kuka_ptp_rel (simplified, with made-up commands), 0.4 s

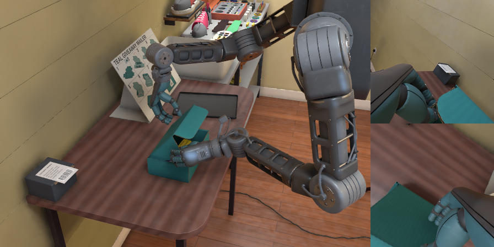R joints 46 12 -55 79 47 -100 54, 485 -18 1013, -65 7 -76, 75 -5 -66, 44, tips 15 18 125, 21 76 125, 4 77 125, -13 76 122. L joints -20 13 -36 108 -71 -51 155, 437 104 960, 81 -41 -43, -46 -89 0, 0, tips 13 -39 123, 17 -53 125, 4 -53 125, -12 -52 120. Torso joints 612. Base. Camera 71 1099 1741, 26 -80 -54, -95 -30 -2

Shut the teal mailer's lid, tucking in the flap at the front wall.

R: PTP_REL {A1 1.70, A2 0.03, A3 -5.25, A4 -4.13, A5 3.00, A6 4.67, A7 -0.19}
R: GRIP(43.8)
L: PTP_REL {A1 -0.01, A2 0.04, A3 0.01, A4 -0.21, A5 -0.15, A6 0.07, A7 0.27}
L: SET_thumb({thumb_x 0.4, thumb_y 2.1, thumb_z 1.9})
SET_torso({t1 1.4})
